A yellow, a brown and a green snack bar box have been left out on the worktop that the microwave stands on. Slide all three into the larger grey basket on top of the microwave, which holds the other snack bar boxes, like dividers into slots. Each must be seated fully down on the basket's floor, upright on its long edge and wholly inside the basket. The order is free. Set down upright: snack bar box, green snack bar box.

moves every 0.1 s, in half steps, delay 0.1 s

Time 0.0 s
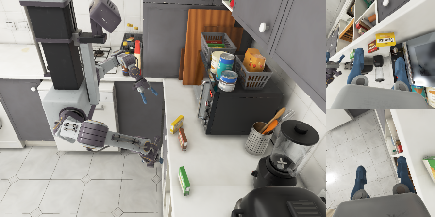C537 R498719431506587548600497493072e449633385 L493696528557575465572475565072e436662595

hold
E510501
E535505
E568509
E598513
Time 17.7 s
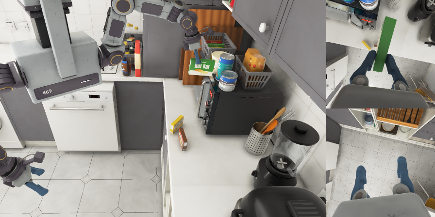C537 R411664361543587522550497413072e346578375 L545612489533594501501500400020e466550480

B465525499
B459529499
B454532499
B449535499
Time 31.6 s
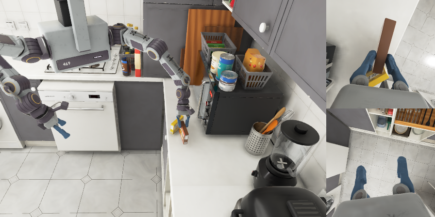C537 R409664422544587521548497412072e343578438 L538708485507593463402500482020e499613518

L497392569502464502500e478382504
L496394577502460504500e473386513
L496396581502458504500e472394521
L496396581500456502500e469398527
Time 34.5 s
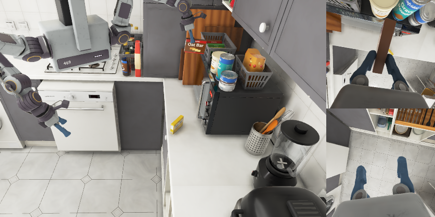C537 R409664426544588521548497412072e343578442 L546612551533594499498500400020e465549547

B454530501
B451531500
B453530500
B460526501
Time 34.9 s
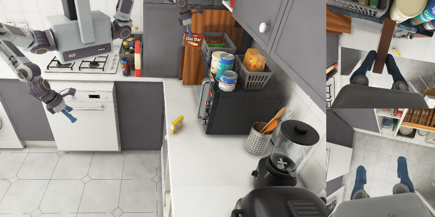C537 R408664449544587521548497412072e343578465 L545612574533594499498500400020e465549570

B469520501
B481513500
hold
hold
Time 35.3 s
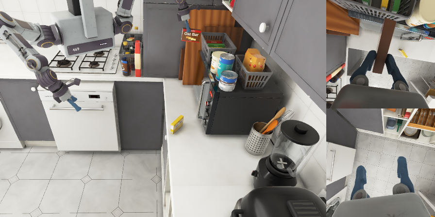C537 R407665466544587521548497412072e342578482 L544612592533594499498500400020e464549587

hold
hold
hold
L504500502
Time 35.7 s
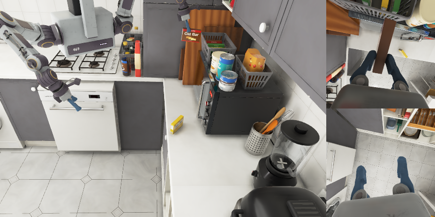C537 R408664466544587521548497412072e342578481 L545612591533594499498500400020e464549586

L527500507
L553500513500498498500
L585498522
L605498528502496496500
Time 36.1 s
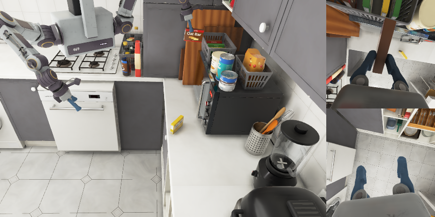C537 R408664466544587521548497412072e342578481 L550612592533594499499499400020e468550588

L620498533501496494500
L626498532501494494500
L621498530499496492500
L611498529499496494500
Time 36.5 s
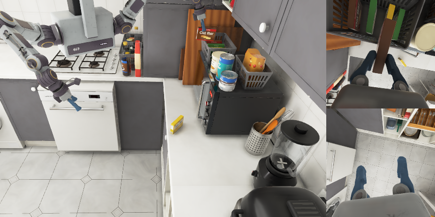C537 R408664466544587521548497412072e342578481 L571612598534594501501500400020e485559595

L591498523499498494500
L568500520499496494500
L540500514
L519500508
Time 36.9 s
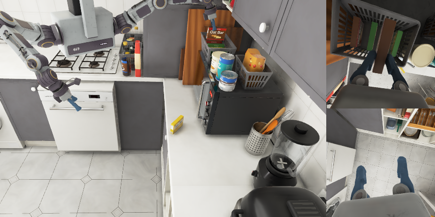C537 R408664466544587521548497412072e342578481 L585612602536593501503500400020e500574602

hold
hold
hold
L506524499
L512550499
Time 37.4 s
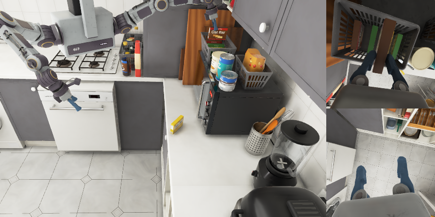C537 R408664466544587521548497412072e342578481 L587612603537593501504500400020e502577603

L516578498
L516586498
L512584497
L507574493
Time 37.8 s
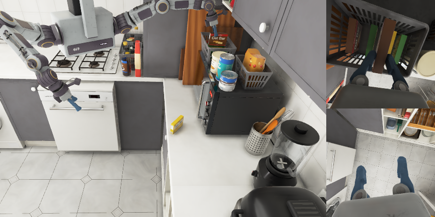C537 R408664466544588521548497412072e342578481 L589623603537593501504500400020e504581602

L505562489500502498500
L503550486
L500532480
L499516472
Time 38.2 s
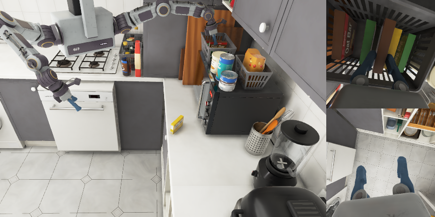C537 R408664466544588521548497412072e342578481 L590635601538593501503500400020e505583600

L501504472
L502500476
L501500486
hold
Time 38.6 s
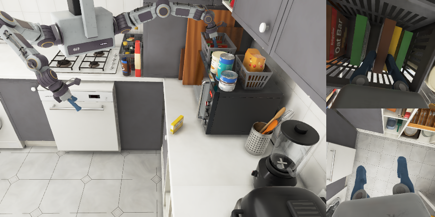C537 R408664466544588521548497412072e342578481 L590637596538593501503500400020e505584598

L499500512
L499500528
L499500532
L500504524
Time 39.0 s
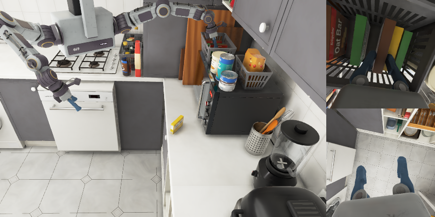C537 R408664466544587521548497412072e342578481 L590637598538593501503500400020e505584598

L499514512
L500522504
L500528500
L500526500
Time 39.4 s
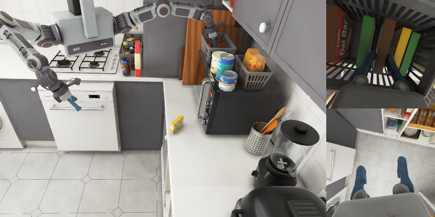C537 R408664466544587521548497412072e342578481 L590639601538593501503500400020e505584599

L500518500
hold
hold
hold
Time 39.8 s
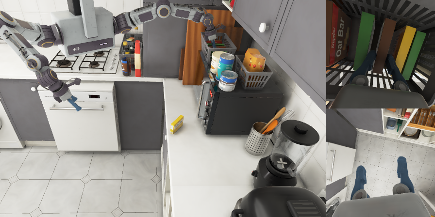C537 R408664466544587521548497412072e342578481 L590642601538593501503500400020e506585599

L498504500500500502510
L498504500500500502509
hold
L500502500
hold
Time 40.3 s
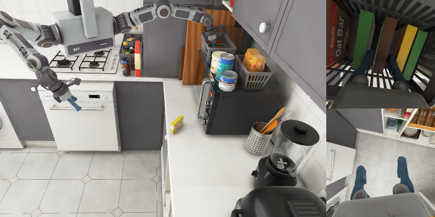C537 R408664466544587521548497412072e342578481 L590643601537593501503500400029e506585599

hold
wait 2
L498474500500500498500
L496448498
L484428498
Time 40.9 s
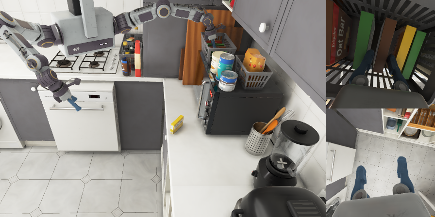C537 R407664466544587521548497412072e342578481 L590640601538593501503500400029e506585599

L468426499500500500529
L441432494500498500500
L418442488
L399464478500496504500e419410456
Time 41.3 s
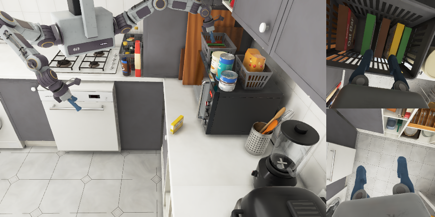C537 R408664466544587521548497412072e342578481 L583628600539592501503500400039e500574598

L389486471500496504500e415424448
L384502465501494506500e414438446
L384510465501494506500e415450450
L394512466501494506500e422460457
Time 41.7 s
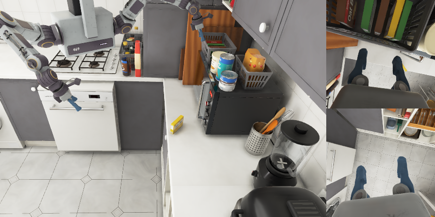C537 R408664466544588521548497412072e342578481 L565625594538593502506500400058e485560589

L405512469e430470465
L423508475498498504500e443478473
L442506480498498504500e458486482
L465504487
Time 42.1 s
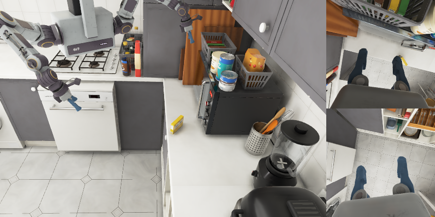C537 R408664466544588521548497413072e342578481 L549627589536593503508500400058e472553582

hold
hold
hold
hold
hold
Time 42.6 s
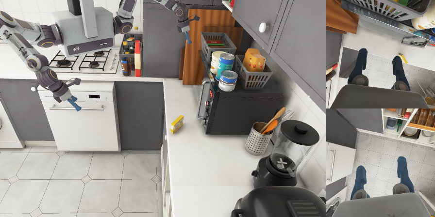C537 R408664466544587521548497412072e342578481 L546627588535594503508500400058e469552581

B501499500
B508495500
B519488500
B531480500
B541473499
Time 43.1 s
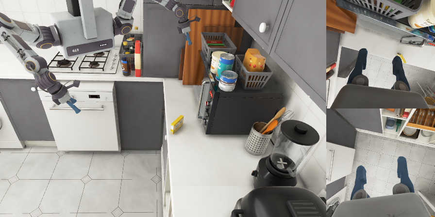C537 R408664460544587521548497412072e342578477 L546627582535594503508500400058e469552577

B547470499
B547470499
B543472500
B534477500
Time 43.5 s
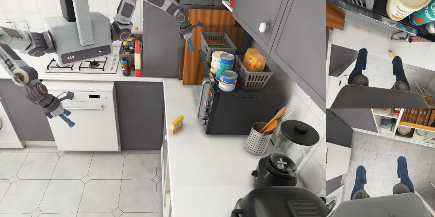C537 R409664436544587521548497412072e343578454 L547627557535594502508500400058e470552554

B523485500
B510494500
hold
hold
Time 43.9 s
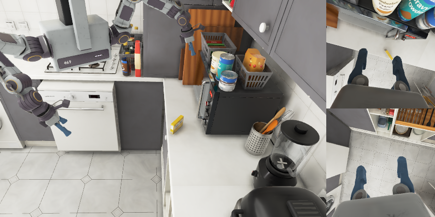C537 R409664425544587521548497412072e344578441 L547627547535594503508500400058e470552541

hold
hold
hold
L493522487500492500500
L487546471500484500500
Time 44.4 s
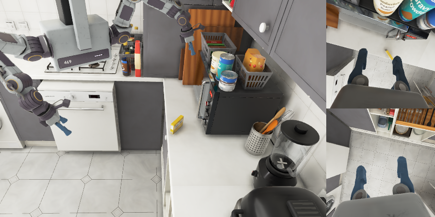C537 R409664426544587521548497412072e344578442 L547627548535594503508500400058e470552541

L477574454500476500500
L472590444500472500500
L468602437500468500500
L467606433500464498500
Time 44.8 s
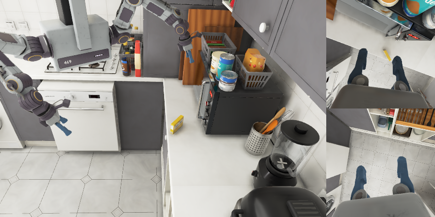C537 R409664426544588521548497412072e344578442 L544638541534594507521500402058e472556535

L465610431500464498500
L465610431500464500500
L465610431500464500500
L465608431500464500500
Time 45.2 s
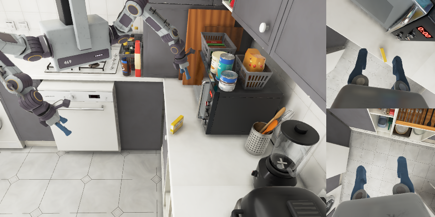C537 R409664426544588521548497412072e344578442 L539657529532593515542500409058e475564524

L465608431500464498500
L465610431500466498500
L465610431500466498500
L465610431500464500500
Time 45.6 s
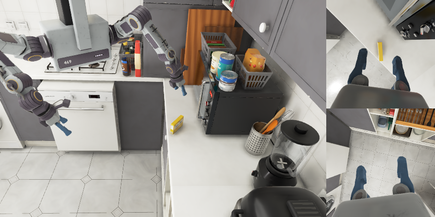C537 R409664426544588521548497412072e344578442 L533677517529593522561500421058e479578514

L465608431500464500500
L467608433500466498500
L477604452500472498500
L489598473498480498500
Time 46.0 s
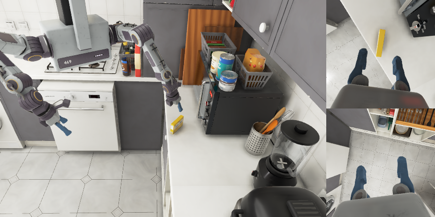C537 R409664426544588521548497412072e344578442 L527696505523593529577501436058e482595508

L502580496
L509562507
L509536509
hold
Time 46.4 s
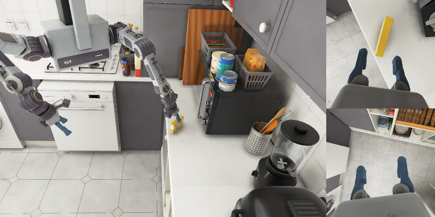C537 R409664426544588521548497412072e344578442 L526711502521593530582500443058e484610507

hold
hold
L509520507500502500500
L516540515500504500500
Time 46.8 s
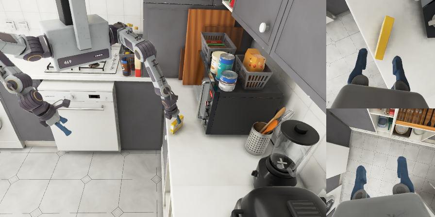C537 R409664426544587521548497412072e344578442 L527713503521593530582500443058e484612508

L518550520
L516542517500504500500
L509526509
hold
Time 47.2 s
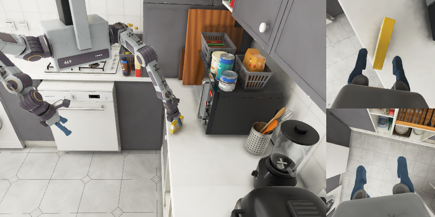C537 R409664426544587521548497412072e344578442 L529721506522593530581500441058e486619510

hold
L500502500500500500460
L500500500500500500460
L500500500500500500460
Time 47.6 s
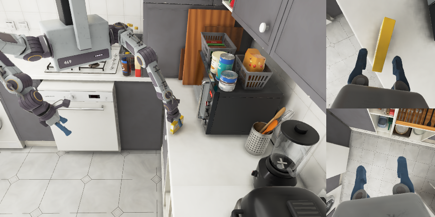C537 R409664426544587521548497412072e344578442 L530722506522593530580500441056e486620510

L500500500500500500460
L500500500500500500460
L500500500500500500464
hold
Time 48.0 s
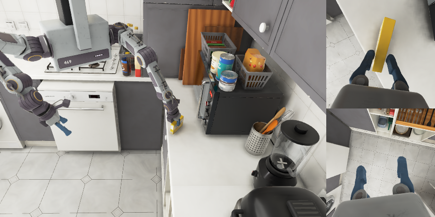C537 R409664426544587521548497412072e344578442 L530722506522593530580500441023e486621510

hold
hold
hold
hold
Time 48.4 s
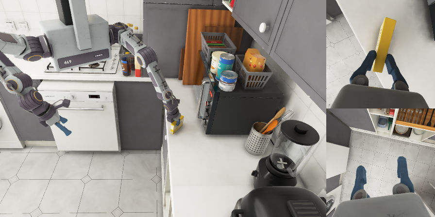C537 R409664426544587521548497412072e344578442 L530722506522593530580500441020e486621510

hold
L500474500
L500446500e491444487
L502414504500502500500
L505396510500506500500
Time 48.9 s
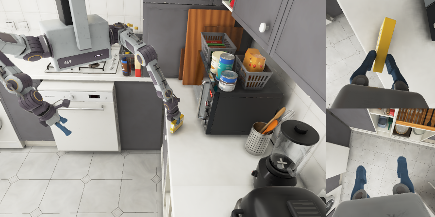C537 R409664426544587521548497412072e344578442 L530718506522593529580500440020e486616509

L508384521500512502500
L514380535502520502500
L519382546502526502500
L521384552502530502500
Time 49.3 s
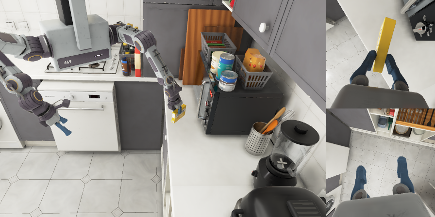C537 R409664426544587521548497412072e344578442 L531699509524593527576499435020e484597509

L522384556500532502500
L522384556500534502500
L522384556500534502500e472414539
L522386556502534502500
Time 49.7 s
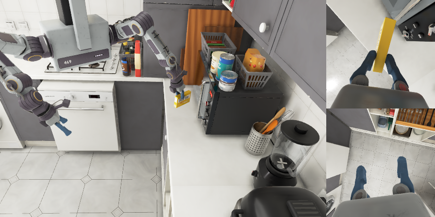C537 R409664426544587521548497412072e344578442 L534679518528594521562499421020e481579514

L522386556502532502500
L522386556500532502500
L522384556500534502500
L522386556500534502500
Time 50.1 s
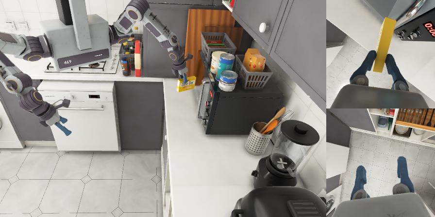C537 R409664426544587521548497412072e344578442 L538659528531594516545500411020e475566522

L522386556500534502500
L522386556500534502500
L522384558500534502500
L522386556500534502500
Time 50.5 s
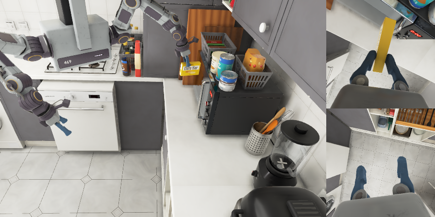C537 R409664426544587521548497412072e344578442 L541639538533594508525500403020e469556533

L521392552500532502500
L519404546500528502500
L514422539500522500500
L511442531500516500500
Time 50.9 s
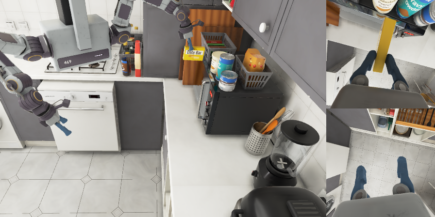C537 R409664426544587521548497412072e344578442 L545620547533595502506500400020e466550543

L508466517500510500500
L505484508
hold
hold
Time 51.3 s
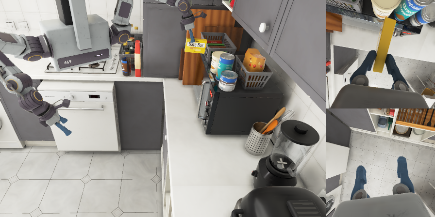C537 R409664426544587521548497412072e344578442 L546612551532595499498500400020e466549547

hold
B497502500
B489507500
B478514500
B467522500
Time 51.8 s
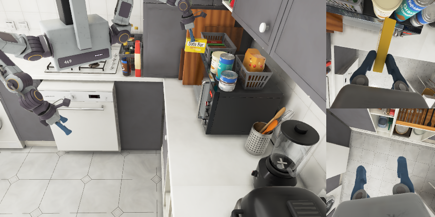C537 R409664428544588521548497412072e344578444 L546612553533595499498500400020e466549549

B459527500
B453531500
B449533500
B449533500
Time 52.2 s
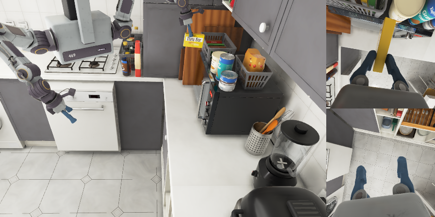C537 R408664448544588521548497412072e343578464 L546612573532595499498500400020e465549570

B452532500
L500500500 B457528500
B465523500
B475516500
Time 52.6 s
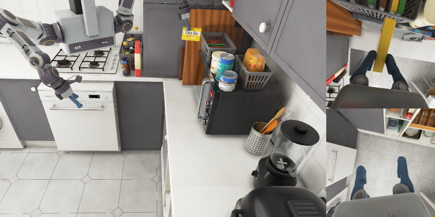C537 R407664474544587521548497412072e342578489 L545612599533595499498500400020e464549595

B486509500
hold
hold
hold
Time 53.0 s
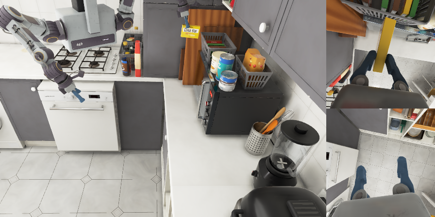C537 R407664483544587521548497412072e342578498 L544612607533595499498500400020e464549604

hold
hold
L525500508
L554500515500498498500
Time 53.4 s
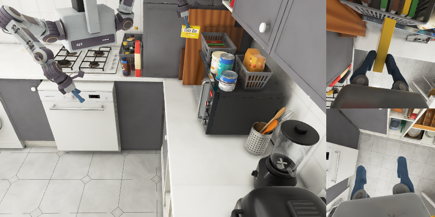C537 R407664482544587521548497412072e342578498 L544612607533595499498500400020e464549603

L587500524
L605500530500496496500
L620500534499496494500
L626498534501494492500
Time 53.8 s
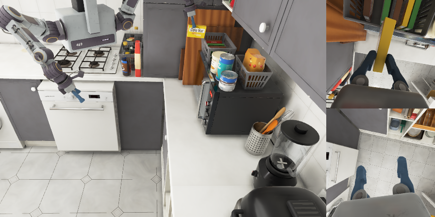C537 R407664482544587521548497412072e342578498 L557612610532595499499500400020e475553608

L622500532
L610500531501496494500
L589500527499496494500
L566500522
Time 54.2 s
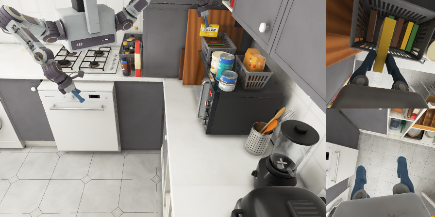C537 R407664482544587521548497412072e342578498 L578612616534594501502500400020e494566615

L542500514
hold
hold
hold
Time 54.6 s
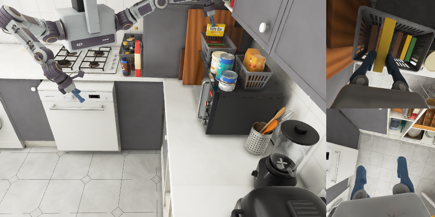C537 R407664482544587521548497412072e342578498 L586612619536593501503500400020e502578619

hold
L504526500
L510552497
L514578497
